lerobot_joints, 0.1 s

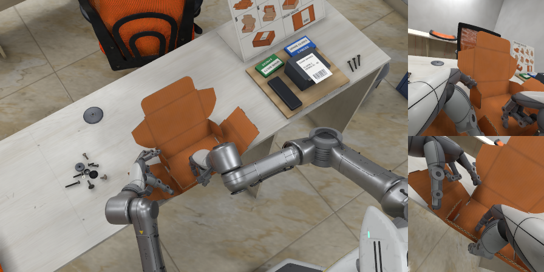R joints 60 14 -60 103 38 -96 83, 577 122 24, -22 12 -97, 97 8 -22, 17, tips 15 31 134, 16 82 135, 7 47 80, -11 43 72. L joints 23 30 0 111 64 -73 38, 653 216 71, -3 -76 -64, -100 7 -4, 104, tips 6 30 124, 26 -110 136, 7 -113 135, -11 -43 71. Torso joints 574. Base. Camera 120 372 1302, 41 -24 -88, -52 -86 -1
{"right_j1.pos": 59.8, "right_j2.pos": 13.7, "right_j3.pos": -60.1, "right_j4.pos": 102.8, "right_j5.pos": 38.1, "right_j6.pos": -96.5, "right_j7.pos": 83.1, "right_grip.pos": 17, "right_thumb_x.pos": 15.4, "right_thumb_y.pos": 31.4, "right_thumb_z.pos": 134.3, "right_index_x.pos": 16.4, "right_index_y.pos": 82.2, "right_index_z.pos": 134.7, "right_middle_x.pos": 6.9, "right_middle_y.pos": 47.3, "right_middle_z.pos": 80.0, "right_ring_x.pos": -10.8, "right_ring_y.pos": 43.3, "right_ring_z.pos": 71.6, "left_j1.pos": 22.6, "left_j2.pos": 29.7, "left_j3.pos": 0.4, "left_j4.pos": 110.7, "left_j5.pos": 63.6, "left_j6.pos": -73.3, "left_j7.pos": 38.4, "left_grip.pos": 100, "left_thumb_x.pos": 6.3, "left_thumb_y.pos": 30.5, "left_thumb_z.pos": 123.7, "left_index_x.pos": 26.4, "left_index_y.pos": -110.5, "left_index_z.pos": 135.5, "left_middle_x.pos": 7.0, "left_middle_y.pos": -112.9, "left_middle_z.pos": 134.9, "left_ring_x.pos": -10.8, "left_ring_y.pos": -43.5, "left_ring_z.pos": 71.4, "t1.pos": 574.2, "forward.pos": 0.0, "left.pos": 0.0, "turn_left.pos": 0.0}

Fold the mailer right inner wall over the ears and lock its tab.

{"right_j1.pos": 59.5, "right_j2.pos": 13.4, "right_j3.pos": -60.2, "right_j4.pos": 101.8, "right_j5.pos": 39.0, "right_j6.pos": -96.2, "right_j7.pos": 82.6, "right_grip.pos": 22, "right_thumb_x.pos": 15.9, "right_thumb_y.pos": 31.1, "right_thumb_z.pos": 134.5, "right_index_x.pos": 15.5, "right_index_y.pos": 93.9, "right_index_z.pos": 135.6, "right_middle_x.pos": 7.0, "right_middle_y.pos": 47.2, "right_middle_z.pos": 79.5, "right_ring_x.pos": -10.8, "right_ring_y.pos": 43.3, "right_ring_z.pos": 71.7, "left_j1.pos": 21.5, "left_j2.pos": 29.4, "left_j3.pos": 0.3, "left_j4.pos": 111.7, "left_j5.pos": 63.3, "left_j6.pos": -73.1, "left_j7.pos": 38.4, "left_grip.pos": 100, "left_thumb_x.pos": 6.5, "left_thumb_y.pos": 31.1, "left_thumb_z.pos": 123.4, "left_index_x.pos": 25.8, "left_index_y.pos": -109.6, "left_index_z.pos": 135.8, "left_middle_x.pos": 7.1, "left_middle_y.pos": -112.6, "left_middle_z.pos": 135.0, "left_ring_x.pos": -10.8, "left_ring_y.pos": -43.4, "left_ring_z.pos": 71.4, "t1.pos": 573.5, "forward.pos": 0.0, "left.pos": -0.1, "turn_left.pos": 0.0}
